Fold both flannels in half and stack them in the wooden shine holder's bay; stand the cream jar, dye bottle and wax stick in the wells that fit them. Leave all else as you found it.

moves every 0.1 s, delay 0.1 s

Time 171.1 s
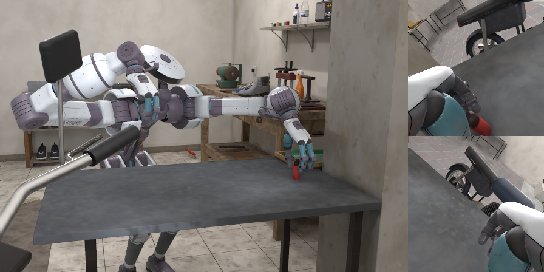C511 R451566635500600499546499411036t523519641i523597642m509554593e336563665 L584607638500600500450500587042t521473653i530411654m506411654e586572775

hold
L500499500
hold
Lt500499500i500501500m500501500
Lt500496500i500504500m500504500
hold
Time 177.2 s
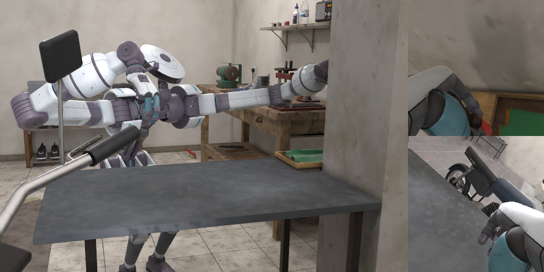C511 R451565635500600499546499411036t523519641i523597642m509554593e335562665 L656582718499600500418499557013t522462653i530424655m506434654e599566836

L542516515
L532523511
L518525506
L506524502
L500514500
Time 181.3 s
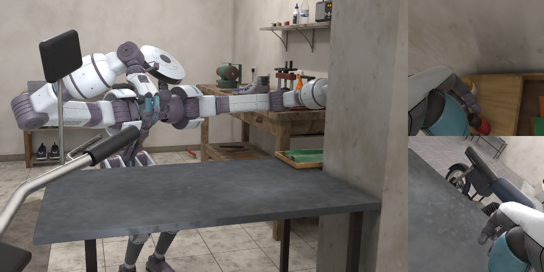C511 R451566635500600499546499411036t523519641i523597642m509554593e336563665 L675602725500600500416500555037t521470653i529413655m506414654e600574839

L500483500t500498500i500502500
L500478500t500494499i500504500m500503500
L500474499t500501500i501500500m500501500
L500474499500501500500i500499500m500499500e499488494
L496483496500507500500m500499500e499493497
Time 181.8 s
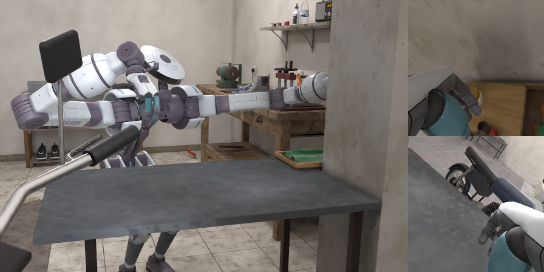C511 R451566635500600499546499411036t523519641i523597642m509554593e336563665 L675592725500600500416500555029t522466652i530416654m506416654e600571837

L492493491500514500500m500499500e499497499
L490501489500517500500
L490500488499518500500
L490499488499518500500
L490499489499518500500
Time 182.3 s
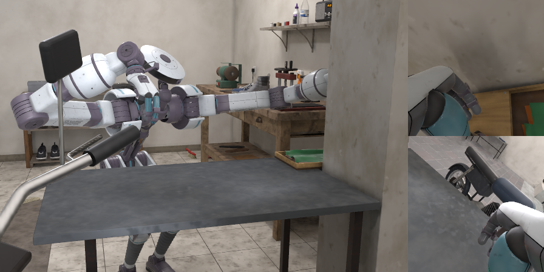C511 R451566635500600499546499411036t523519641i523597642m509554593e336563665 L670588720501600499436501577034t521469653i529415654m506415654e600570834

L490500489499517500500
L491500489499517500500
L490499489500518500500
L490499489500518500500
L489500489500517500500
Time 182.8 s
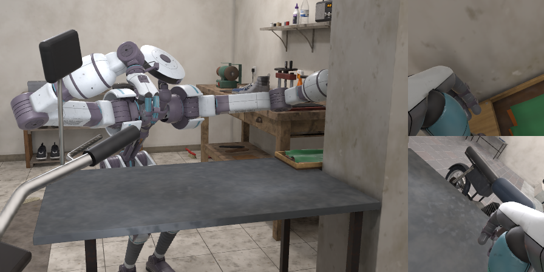C511 R451566635500600499546499411036t523519641i523597642m509554593e336563665 L665588714501600499462502592034t521469653i529415654m506415654e600571831

L490500489499517501500e499500487
L490501489499517501500e500497484
L491503489500517500500
L492513491500514500500
L493522492500511501500
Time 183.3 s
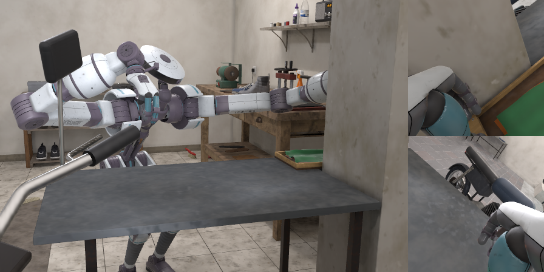C511 R451566635500600499546499411036t523519641i523597642m509554593e336563665 L660589708501600498492502600034t521469653i529415654m506415654e600571823

L495527494500508501500
L496528495500507500500
L496527496500506500500
L496525496500506500500
L497516497
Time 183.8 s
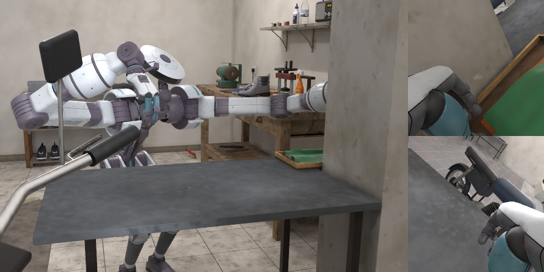C511 R451566635500600499546499411036t523519641i523597642m509554593e336563665 L658603706500600498507502600034t521469653i529415654m506415654e600578820

hold
hold
hold
L500505500499500498500
L499510500499501496500
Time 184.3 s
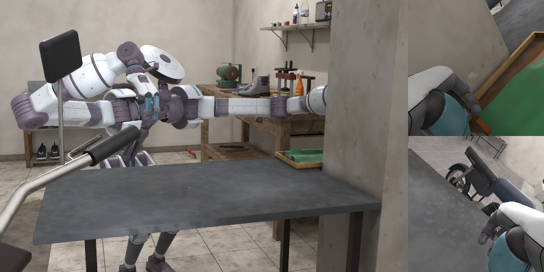C511 R451566635500600499546499411036t523519641i523597642m509554593e336563665 L657606705500600497509503600034t521469653i529415654m506415654e600580820

L499512501499501496500e500505512
L500510501498501496500e501502511
L500509501
L499508500
L500507499
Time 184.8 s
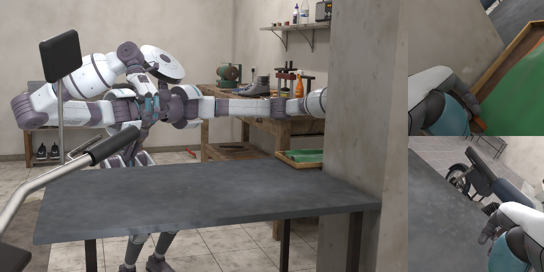C511 R451566635500600499546499411036t523519641i523597642m509554593e336563665 L657611705506600495510504599034t521469653i529415654m506415654e600582825

L501506500
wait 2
Lt500500501
hold
Li500501500m500501500
L501505499500502500500t500497500i500504500m500505500
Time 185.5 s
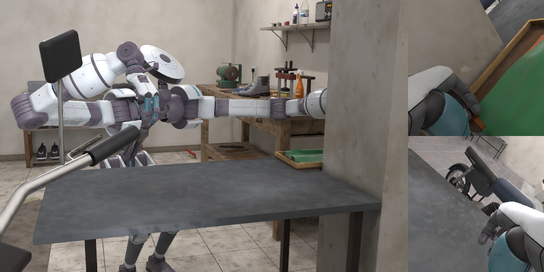C511 R451566635500600499546499411036t523519641i523597642m509554593e336563665 L657612705506600495510504599033t522468653i529415654m506415654e600583825

L501505497499504500500t500496500
L501505496499505500500i500504500
L501505496499504500500t500489498i500505499m500502499
Lt502479494i500512497m500505498
L501505499500501500500t502476492i500514495m500507497
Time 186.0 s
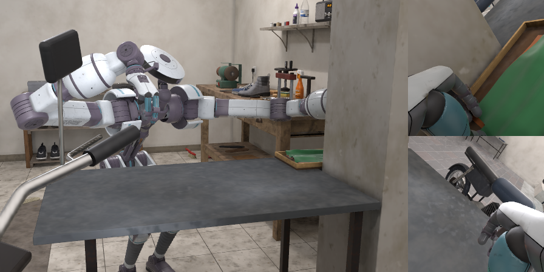C511 R451566635500600499546499411036t523519641i523597642m509554593e336563665 L657612704506600494516505599021t521462653i529421654m506420654e600583822

Lt502486496i500509498m500505499
Lt500499500i500501500m500502500
Lt499504502i500499501m500499501
Lt499505502i500498501m500499501
L501500500t499506502i500497501m500498501
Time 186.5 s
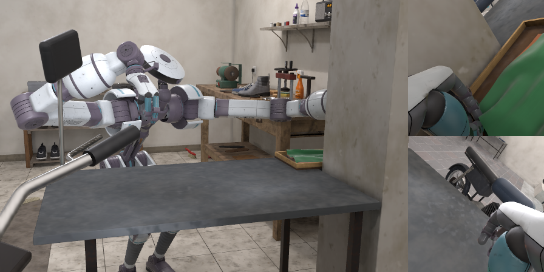C511 R451566635500600499546499411036t523519641i523597642m509554593e336563665 L657613704506600494517505598002t522450649i529429652m506425653e600584822

L501498500t500511503i500492502m500495502
L500497500t499516503i500488502m500491501
L500497500t500516502i500488502m500490501
L500497500t500513501
L500496500t500506500
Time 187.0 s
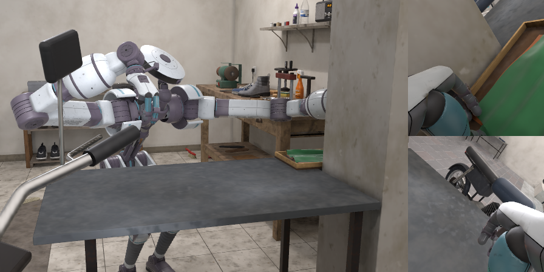C511 R451566635500600499546499411036t523519641i523597642m509554593e336563665 L657612704506600494517504598031t521467653i529416655m506415654e600583821

L500492500
L500486500
L500481500
L500479500
L500484500
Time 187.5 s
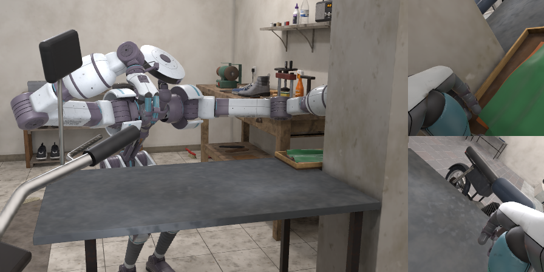C511 R451566635500600499546499411036t523519641i523597642m509554593e336563665 L657605704506600494517505598037t521471653i529414655m506414655e600581820

L500493500
L500499500
hold
hold
L500480500t500503501i500496500m500497500e499488497
L500461500t500507501i500493500m500493500e498480492
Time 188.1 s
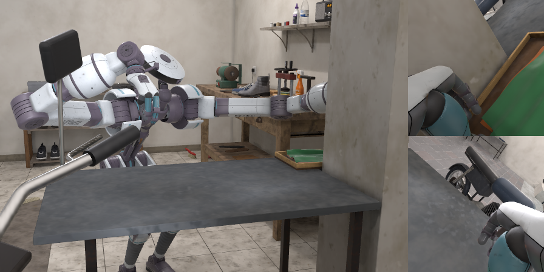C511 R451566635500600499546499411036t523519641i523597642m509554593e336563665 L657602704506600494517504598037t521471653i529414655m506414655e600579819

L499450504500498500500t500509500i500490500m500490500e498476494
L500456511501494501500t500511500i500489500m500489500e498480503
L501465520501489501500t500511500i500489500m500489500e500484519
L501476527501485501500t500508500m500493500
L501482530501483502500
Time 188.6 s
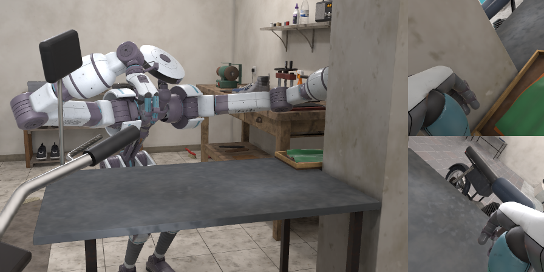C511 R451566635500600499546499411036t523519641i523597642m509554593e335563665 L657581708505600495508504600062t521483654i530400655m506400655e599569820

L500484530501483502500
L500486530501483502500
L500486530501483502500
L501485530501483502500
L501485530501483502500
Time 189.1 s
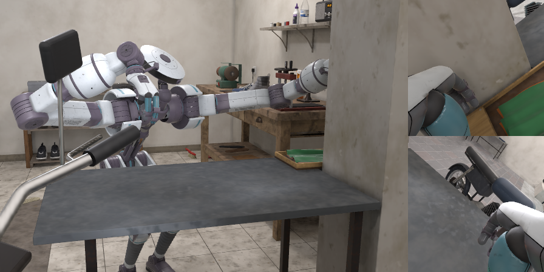C511 R451566635500600499546499411036t523519641i523597642m509554593e336563665 L657573724503600499477502597070t521487653i530397655m506397655e599567838

L500486530500483502500e497493527
L500487529500484502500
L500491518500490501500
L500497506
hold
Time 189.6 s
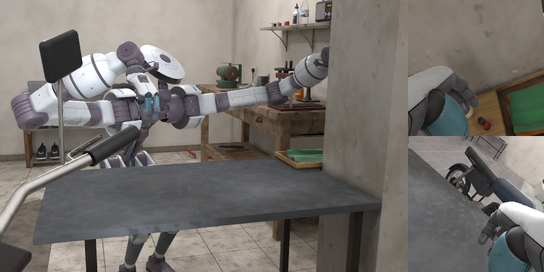C511 R451566636500600499546499411036t523519641i523597642m509554593e336563665 L657566739500600499451501587070t521487653i530397655m506397655e598565850

L501501499501500500500
hold
hold
hold
hold
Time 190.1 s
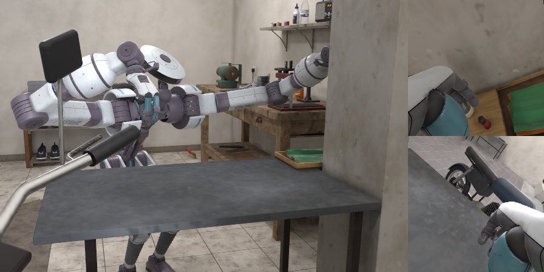C511 R451566635500600499546499411036t523519641i523597642m509554593e336563665 L658566739500600500450500587070t521487653i530397655m506397655e598565850

hold
hold
hold
hold
hold
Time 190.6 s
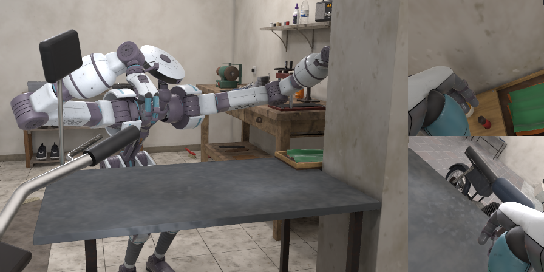C511 R451566635500600499546499411036t523519641i523597642m509554593e336563665 L658566739500600500450500587070t521487653i530397655m506397655e598565850

hold
hold
hold
hold
hold
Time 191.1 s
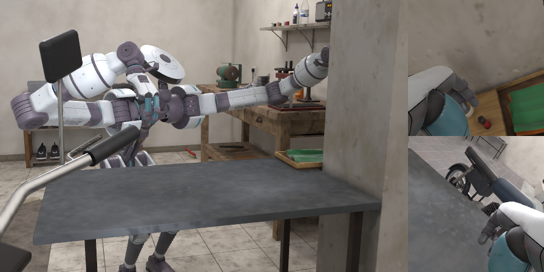C511 R451566635500600499546499411036t523519641i523597642m509554593e336563665 L658566739500600500450500587070t521487653i530397655m506397655e598565850

done
